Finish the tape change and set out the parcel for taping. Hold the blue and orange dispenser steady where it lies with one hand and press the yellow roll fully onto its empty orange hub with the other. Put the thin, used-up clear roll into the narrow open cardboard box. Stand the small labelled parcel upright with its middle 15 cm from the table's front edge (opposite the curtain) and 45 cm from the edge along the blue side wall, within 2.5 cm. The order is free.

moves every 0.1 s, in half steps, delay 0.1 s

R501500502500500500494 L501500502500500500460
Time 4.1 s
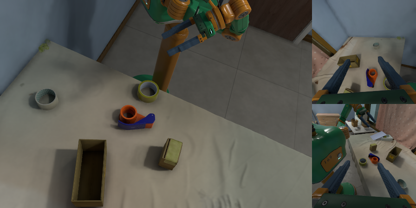C559 R467649473561545435426502433080e456651546 L528647388418553478489523597080e595657425

R505504491500502500500 L499514507502504495460
R508510474497504499500 L496534511505512487460e494502483
R512516452496506497500 L493562517510522475500e491500476
R516522430496510497500 L492586524514530464500e487494473
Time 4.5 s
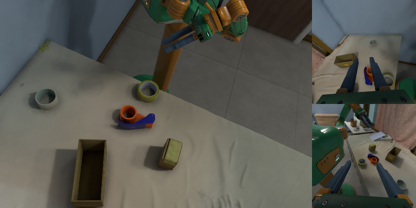C559 R468651467560544433424502435074e455652544 L527655390423562488500519598032e593658422

R518526418495512498500 L495592531516532459500e488492475
R523530414492514497500 L501586535515532462500
R526530416492516497500 L504570531513528467500
R530532419492516497500 L505548524510520475500
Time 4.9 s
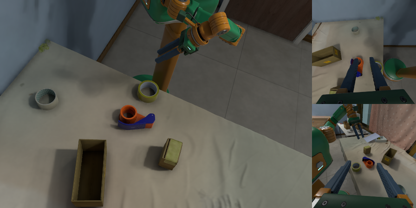C559 R473658448554540426419501442074e453656537 L526673396442581512526504596032e591656417

R533532420492516497500 L506526517507512486500
R535532421491516495500 L504510509
R534532428491516495500
R533530440492514497500
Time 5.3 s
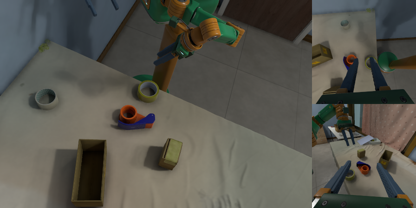C559 R481665430546534418413500451074e453659528 L527677398448584517531500595032e590655416

R529522455495512498500
R523516469495508498500
R514510482
hold
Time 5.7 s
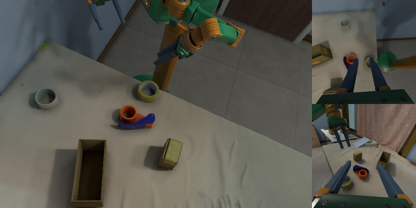C559 R486669422542531415410500456074e453659523 L527677398448584517531500595032e590655416

R501500502500502500500
hold
hold
hold
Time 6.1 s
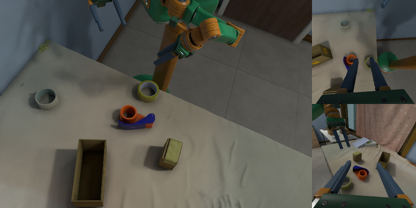C559 R486669422542531414410500456074e453658523 L527677398448584517531500595032e590655416

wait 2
L500498504
R501498506
L502500504
R502500504 L502500504
hold
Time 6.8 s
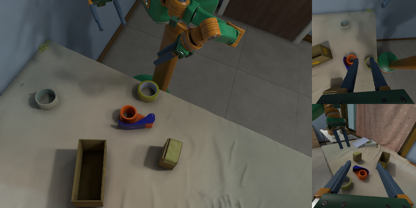C559 R486669422542531414410500456074e453658524 L527677398448584517531500595032e590655416

hold
R501506502e500500500 L502506504e500508500
R501514502e500510500 L502514504e499518498
R502524504e500524500 L501524502e499526498
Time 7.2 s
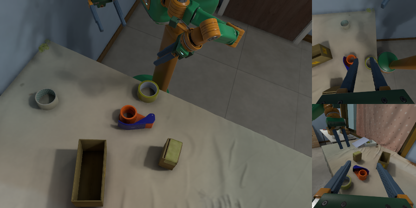C559 R486670422541531414410500456074e453659524 L527679398448584517531500595032e590657416

R502534504e500534500 L501534502e501532502
R499544503e500542500 L502542504e501540502
R499550503e500548500 L502550504e501546502
R502550504e500548500 L499552503e501548502
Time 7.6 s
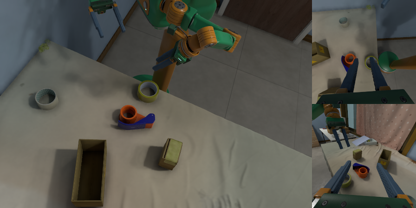C559 R486680422542531414410500456074e453668524 L527688398448584517531500595032e590665416

R502548504e499546498 L499548503e500546500
R501544502e501544497 L502542504e500544500
R501538502e501540497 L502538504e497540499
R502540504e499542498 L501542502e500542500
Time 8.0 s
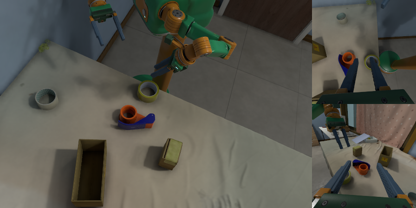C559 R486690422542531414410500456074e453678524 L527698398448584517531500595032e590675416

R502544504e500544500 L501544502e500544500
R501544502e499544498 L502542504e499544498
R501542502e501544497 L502542504e499546498
R502536504e499538498 L501536502e499538498
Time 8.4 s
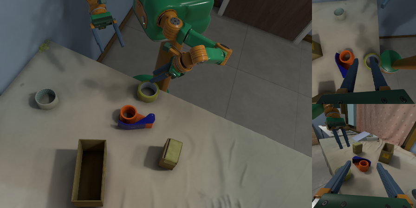C559 R486700422542531414410500456074e453688524 L527708398448584517531500595032e590685416

R502540504e500538500 L501538502e500538500
R501542502e499542498 L501542502e500544500
R501542502e501544497 L501544502e500546500
R501544502e500544500 L501544502e499546498
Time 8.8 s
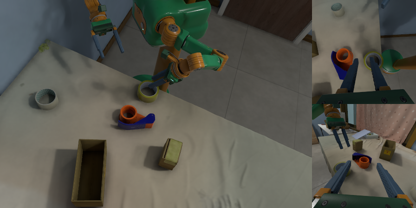C559 R486709422542531414410500456074e453697524 L527717398448584517531500595032e590694416

R502542504e500544500 L502542504e500542500
R500538504e500542500 L500538504e500540500
R499542503e499542498 L501540502e500542500
R501542502e501542497 L501542502e499544498
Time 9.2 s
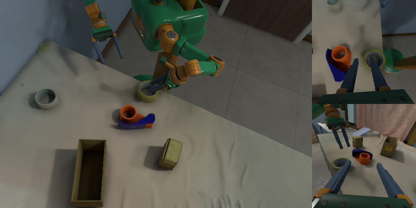C559 R486718422542531414410500456074e453706524 L527726398448584517531500595032e590703416

R503534501e501536497 L501536502e497536499
R501524502e499530498 L501524502e497534495
R502516504e499520498 L502514504e497524495
R502506504
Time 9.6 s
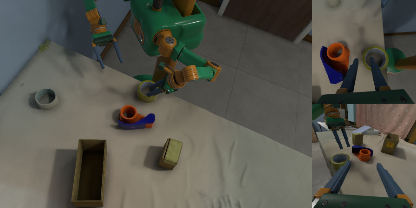C559 R486724422542531414410500456074e453713524 L527732398448584517531500595032e590711415

hold
L501500502
hold
hold
L493518503
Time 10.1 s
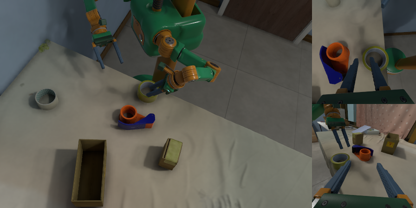C559 R486724422542531414410500456074e453713524 L527732398448584517531500595032e590711415

L487536506
L487544506
L490546507
L494540505
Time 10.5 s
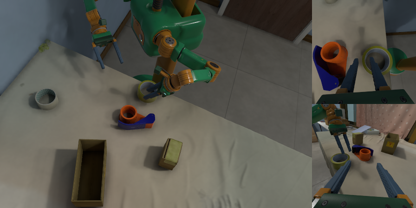C559 R486724422542531414410500456074e453713524 L524741399448584517531499595032e591713417

L497532504498500501500
L501518502
hold
hold
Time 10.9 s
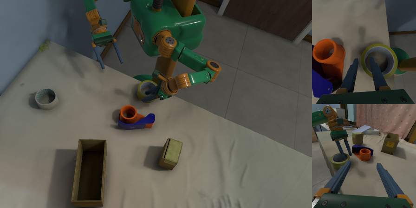C559 R486724422542531414410500456074e453713524 L523746399448584517531500595032e592714419

L501500502500500500468
hold
hold
hold
